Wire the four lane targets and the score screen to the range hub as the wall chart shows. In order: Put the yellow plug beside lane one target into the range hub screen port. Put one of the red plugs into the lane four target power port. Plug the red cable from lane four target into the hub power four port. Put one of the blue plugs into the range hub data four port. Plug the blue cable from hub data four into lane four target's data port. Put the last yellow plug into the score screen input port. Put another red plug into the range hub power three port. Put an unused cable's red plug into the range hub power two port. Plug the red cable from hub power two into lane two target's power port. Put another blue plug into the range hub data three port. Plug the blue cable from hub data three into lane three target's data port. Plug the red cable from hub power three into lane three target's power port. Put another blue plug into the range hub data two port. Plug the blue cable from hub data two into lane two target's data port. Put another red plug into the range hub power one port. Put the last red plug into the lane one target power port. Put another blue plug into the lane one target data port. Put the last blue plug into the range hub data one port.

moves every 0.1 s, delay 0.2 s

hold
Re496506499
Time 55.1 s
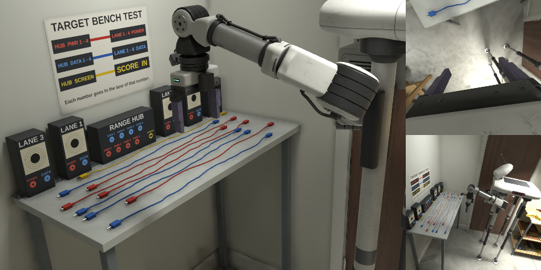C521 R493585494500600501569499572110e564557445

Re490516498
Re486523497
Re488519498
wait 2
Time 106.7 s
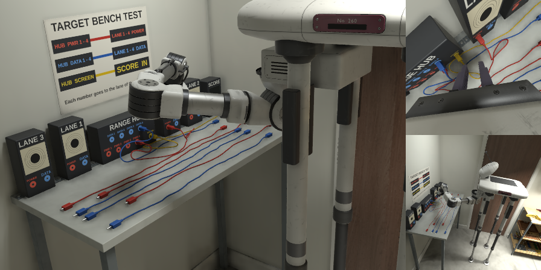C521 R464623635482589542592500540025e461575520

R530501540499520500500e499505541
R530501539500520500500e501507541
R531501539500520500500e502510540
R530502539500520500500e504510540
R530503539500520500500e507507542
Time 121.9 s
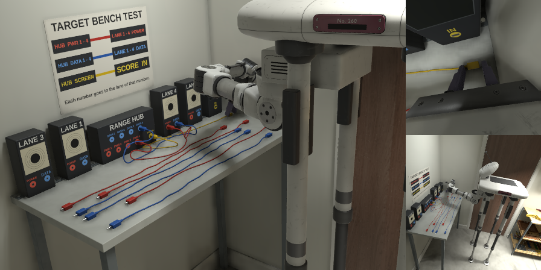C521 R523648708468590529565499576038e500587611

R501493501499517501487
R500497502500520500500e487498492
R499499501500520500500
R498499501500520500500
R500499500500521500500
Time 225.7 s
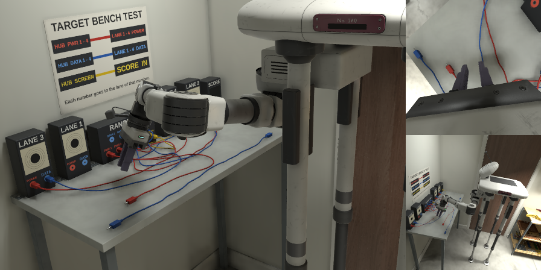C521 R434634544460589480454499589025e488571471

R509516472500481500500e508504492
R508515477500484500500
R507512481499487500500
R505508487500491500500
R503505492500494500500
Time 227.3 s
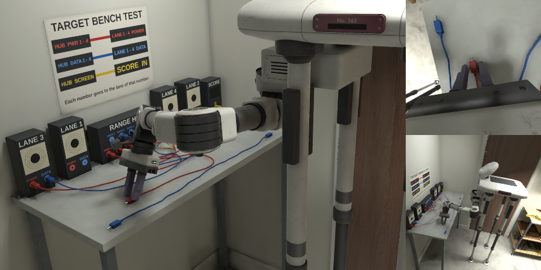C521 R441649526472590467424500565025e494578464

R500501500
hold
hold
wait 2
R498492502500503500500e501492501
R495482504500507500500e503485501
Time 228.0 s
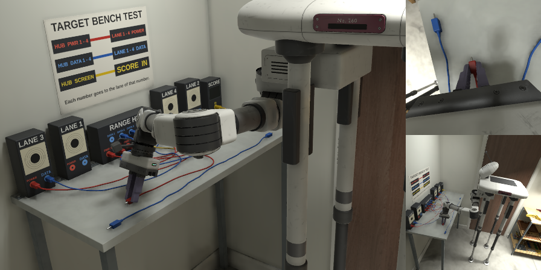C521 R441650526472590466424500565015e493579464

R491475508500512500500
R487474511500517500500
R484476514500520500500
R482478515500521500500
R481483516500520500500
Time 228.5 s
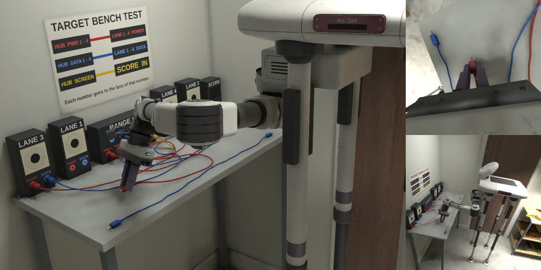C521 R437641530466590472437500578015e495574465

R479487517500520500500e497496503
R478492519500520500500e494499505
R476494521500521501500e492501507
R476497522500521501500
R475498522500520500500
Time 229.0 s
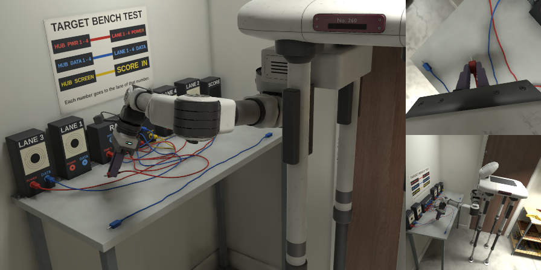C521 R426634538459590486468501595015e493571466

R475499522500520500500
R475499522500520500500
R476499522501521500500e489506510
R476499522501521500500
R476499521500521501500
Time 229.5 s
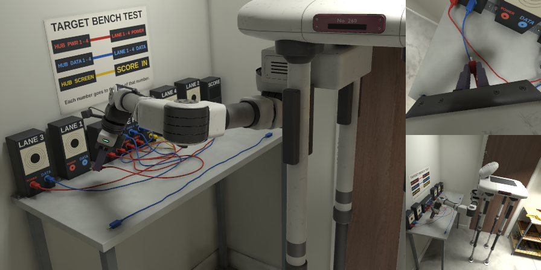C521 R413633549457590501503501600015e487575470

R476500521500520501500
R478503520500520500500
R481507518500520500500
R484512514500519500500e492513508
R487516512500518501500e494513506
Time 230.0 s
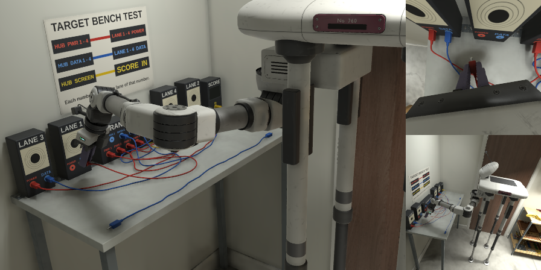C521 R401633559460590516538500593015e481580476

R491517508500516500500
R494515506500513500500
R496511503500509500500
R498508502500505500500
R499504501500502500500
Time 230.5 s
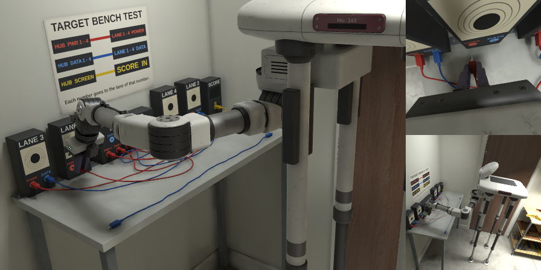C521 R396641563466590527562500579015e477587480

hold
hold
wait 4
R497500506500500501500
R493500513501500501500
R491501515
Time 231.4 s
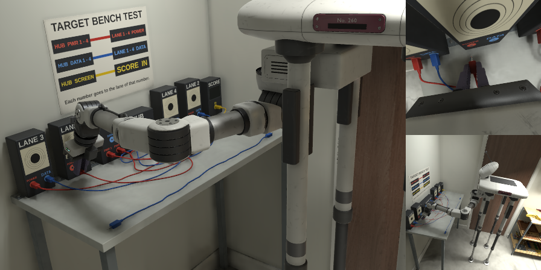C521 R396642564466590528564500577015e477589480

R491501511
R492500508500500501500
R492499507e496499507
R492500507501500501500e496497507
R491500508e496499507
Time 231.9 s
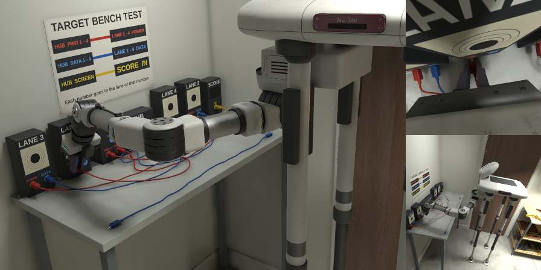C521 R392642569465589529564500577015e473590485

R492500507
R494500505501500502500
hold
hold
R499500501501500501500
R501500499
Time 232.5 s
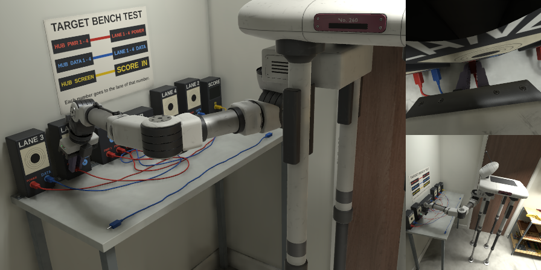C521 R390642570466590528564500577015e472589487

R502500498
hold
R502500499
hold
hold
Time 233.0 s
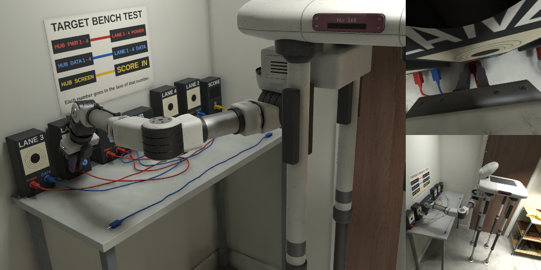C521 R390642570465589529564500577015e473589486

R501500499499500499510
R501500500
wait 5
R503492495501497500500
R507484490501494500500
R514480481500488500500e512481483
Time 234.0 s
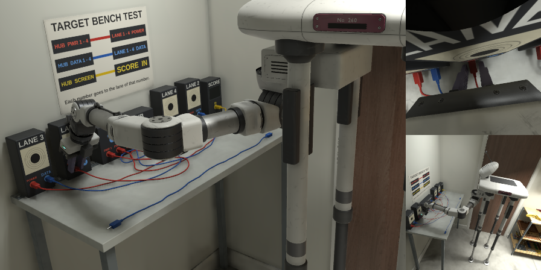C521 R390642570465589529564500577025e472589486

R519482475500483500500
R521486469500480500500
R521488468500479500500
R521492467500479499500e519484480
R520495466500479499500
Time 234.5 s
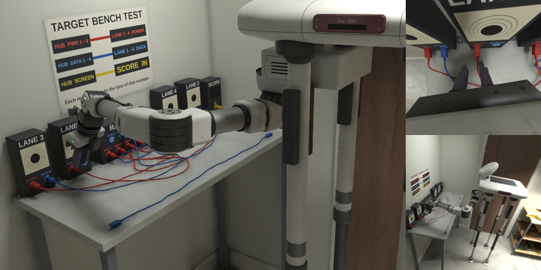C521 R398634561459589521546500589025e479582478

R519499463499479499500
R518500463500480500500
R518501463500480500500e521492482
R518501463500479500500e520491484
R518501462499479499500e520491485
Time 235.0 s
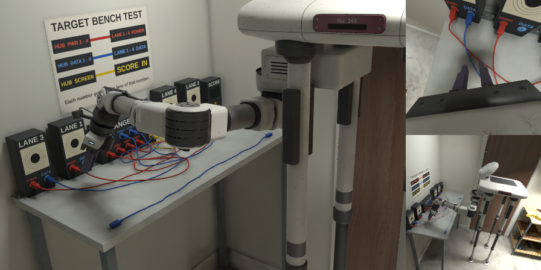C521 R408632543455589505511500599025e490577468

R519501462500479499500e520494486
R519501463500480499500e521494486
R519501463500480500500e520494488
R519503464500479500500
R518506464500479500500
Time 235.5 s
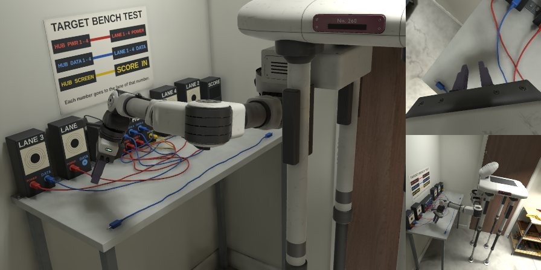C521 R418633525457590489475500597025e500573461

R518510465500479499500
R518513466500480499500e516501491
R518515469500480499500e514501492
R516516471500481500500e512504493
R513516476500484500500e509507494
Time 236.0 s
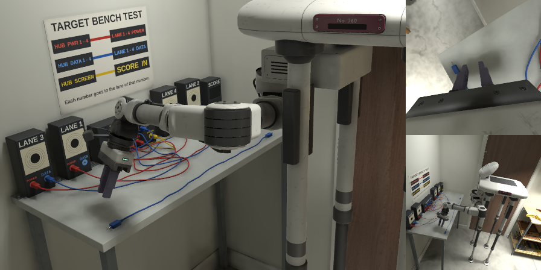C521 R428636508464590475443500582025e510573455

R511514481500488500500e507506496
R508509487500491499500e505503497
R505506492500494500500
R502503496
hold
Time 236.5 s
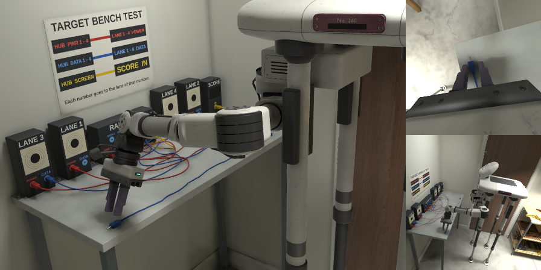C521 R435643496471590467424500565025e515575452

hold
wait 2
R500507500500501499500
R499514500500502499500
R499517500
R500514500500501500475
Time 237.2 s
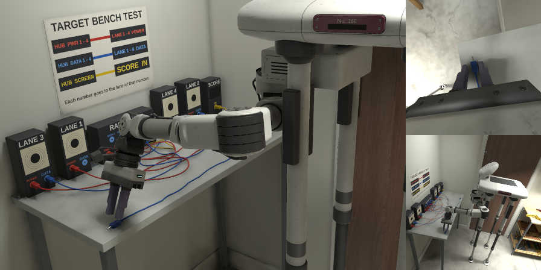C521 R435644495472590466423500563025e515576452

R500509501
hold
R500501500
hold
hold
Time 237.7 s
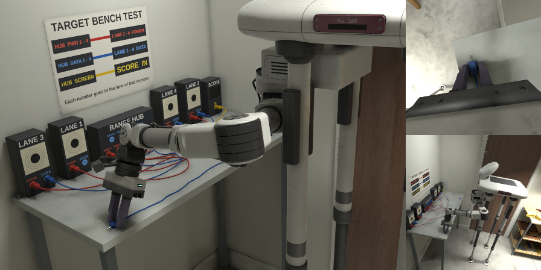C521 R435650495472590466424500565024e514580452

hold
hold
R498491503500502500500e500491501
R496481508500506500500
R491472517500512500500
R488472524500517500500
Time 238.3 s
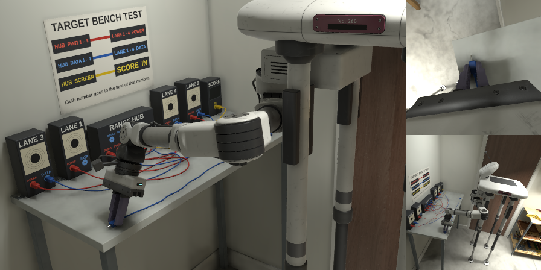C521 R434648496471590467425500566015e514579452

R485474529500520500500
R485478531500521500500e489490508
R485484535500521500500
R485488537500521500500
R486494540500520500500
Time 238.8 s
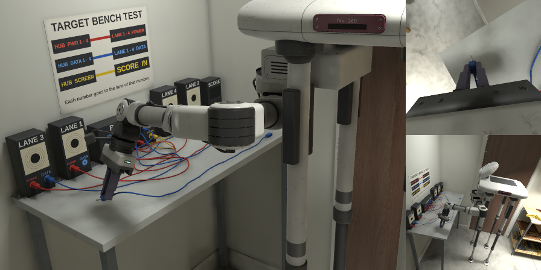C521 R428636509463590477449500586015e511573455

R486496541500520500500e479501513
R486498542500520500500e478501514
R486499542500521500500e478502515
R486499542500521500500e478505515
R487500542500521500500e479507515
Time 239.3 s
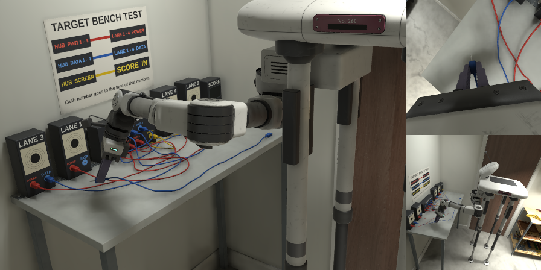C521 R420633529457590491482501598015e500573461

R487499542500520500500e479507516
R487499542501520500500e479506518
R487499542500520500500e479506519
R487499542500520501500e479506521
R488501540500520501500e480508521
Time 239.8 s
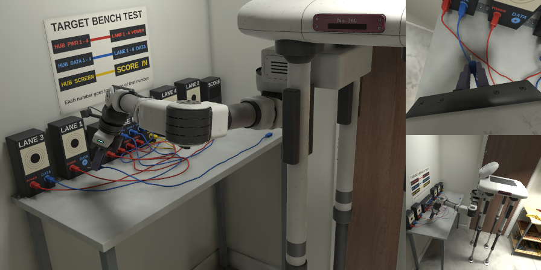C521 R413633550458590507517500598015e489575469

R488504538501520500500e483510518
R489510532500520500500e485513516
R490515526500519500500e488515513
R492517518500516500500e491514510
R494517511500512500500
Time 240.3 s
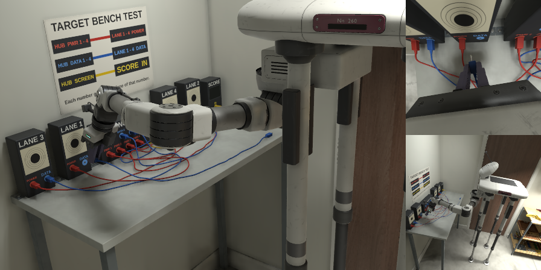C521 R406635568462590521550501587015e479580479

R496514506500508500500
R497511503500505500500
R498505501500503500500
hold
hold
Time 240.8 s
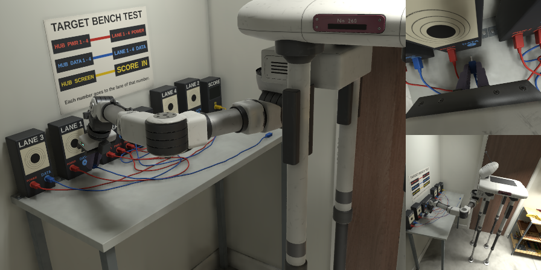C521 R403642573467590527564500577015e475586482

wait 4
R497500507501500501500
R494500513
R492500514
R492500510501499500500
R492500508
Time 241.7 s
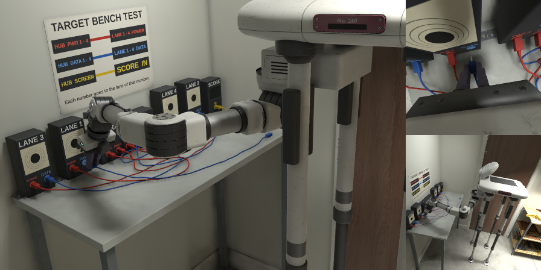C521 R402642575466590528564500576015e474587484

R492500509501500501500
R490500509
R490500509
R492500507e497498506
R494500505501500502500
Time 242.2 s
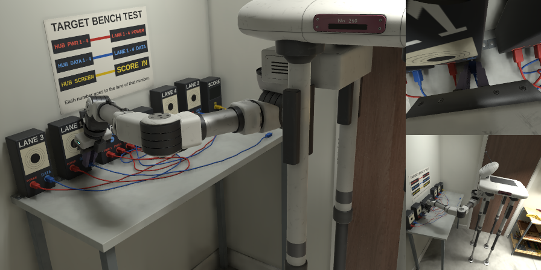C521 R399642579466590528564500577015e471588488

hold
hold
R498500502
R501500499501500501500
R502500499
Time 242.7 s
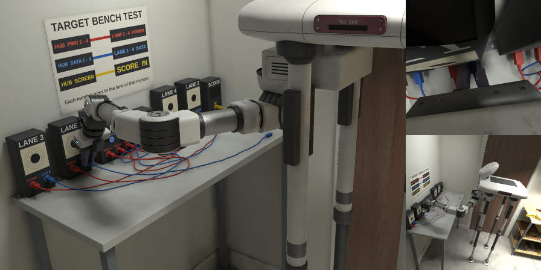C521 R398642580466590528564500577015e471587489

hold
hold
R501500500500500500510
R500500500
hold
R500500500
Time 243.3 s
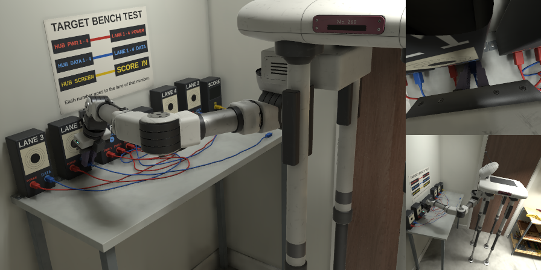C521 R398642580465589529564500577015e471587489

hold
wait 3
R505489498500502500500
R512478496500504500500
R526467494500509500500e511485483
R539466493500513499500e516483477
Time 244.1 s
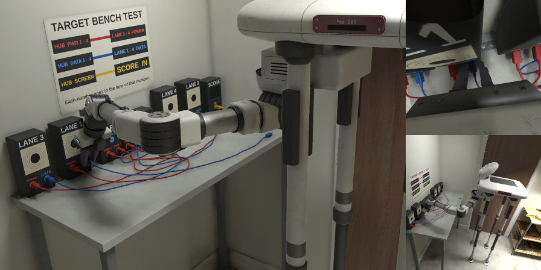C521 R399640579466589529565500576025e471587488

R548468497500515500500e517485477
R553475502500516500500e515491481
R556482511500516500500e511493487
R557490517500516499500e506494494
R558496522499516499500
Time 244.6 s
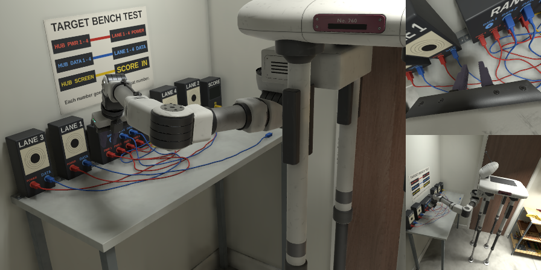C521 R420625579473589536580500559025e479580478

R558499524500515499500
R557501525500515499500e495500507
R556501525500515499500e494497508
R556501525500515500500
R557501525500514500500
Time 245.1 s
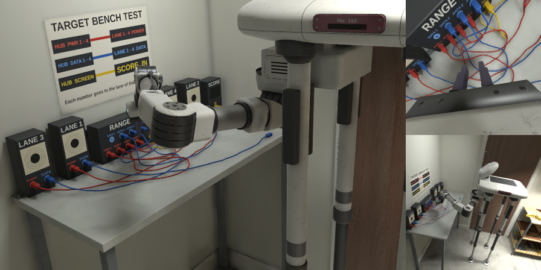C521 R448623591483589542593500537025e480579478

R556501525500515500500e487498520
R556500524500515499500e486496524
R556500524500515499500e485495527
R556500524500514500500e484494531
R556501524500514500500e484493536
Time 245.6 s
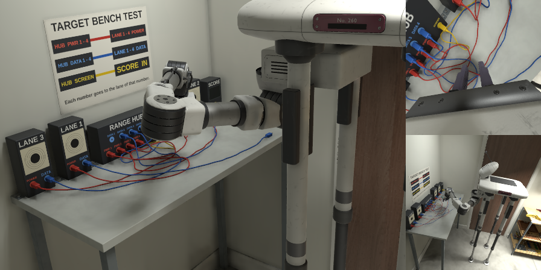C521 R476623604494590544599500512025e474577486

R556501524500515499500e484493541
R556501524500515499500e485492545
R556500524500515500500
R556501523500514500500
R556500524500514500500e491492557
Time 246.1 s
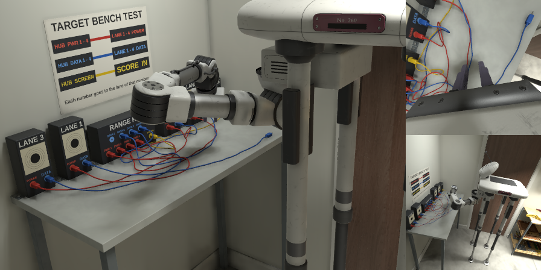C521 R504624617506590544599500487025e465573505

R555503523500515499500e496493559
R555506523500515499500e499495561
R554513522500515500500e501502562
R552519520501515500500e506505561
R547527517501515500500e508511555
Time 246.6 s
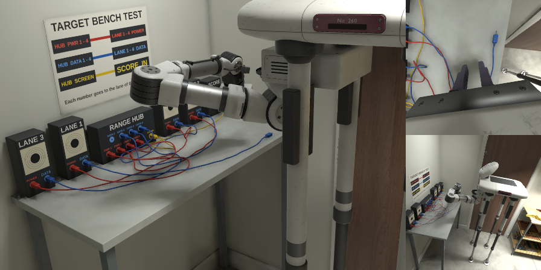C521 R531625629517590541593500463025e461569534

R540531515500514499500e509515548
R532530511500512499500
R524526508500509500500
R516519505500506500500
R510512503500504500500
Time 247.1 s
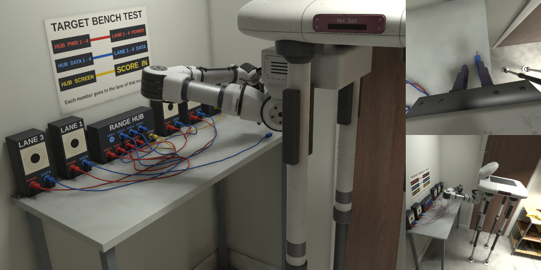C521 R551639637526590536582500442025e464575561

R504505502
hold
R500500500
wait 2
R500508499500502500500
R500515499500503500500
R499517500
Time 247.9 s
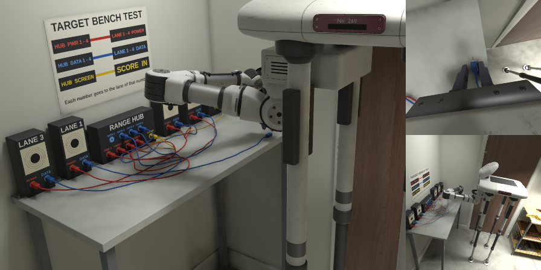C521 R555644639527590535579500438025e465578567

R499513500500501500475e501505502
R500508499e500501501
R500504500
hold
R500501500
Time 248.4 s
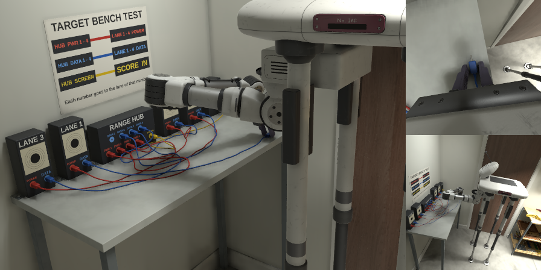C521 R555650638528590534577500436025e465581567

hold
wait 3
R495489499500498501500
R488476499500495501500
R476464498500489500500
R464460496500485500500e492475462
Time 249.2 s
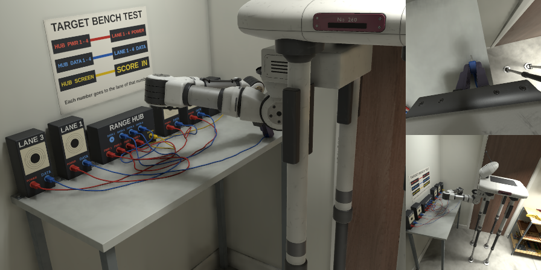C521 R554649638528590534577500437015e465581567

R455461493500482500500e491475452
R451466490500481500500e493480449
R447474487500480500500e494486445
R444483483500480500500e496492442
R443491480500480500500e499497442
